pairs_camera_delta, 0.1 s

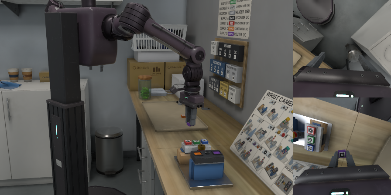R 186 101 1254, 0 97 25, -47 -22 86, 23. L -356 -201 2081, 0 97 24, -74 -16 65, 110. Base. Camera 1284, 0 -97 -24

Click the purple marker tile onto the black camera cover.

R: position x=+12 y=+7 z=-51 rotation rx=-0.2 ry=+5.9 rz=+1.2 grip=-23 | L: position x=+0 y=+0 z=+0 | base forward=+0 left=+0 turn_left=+0.0
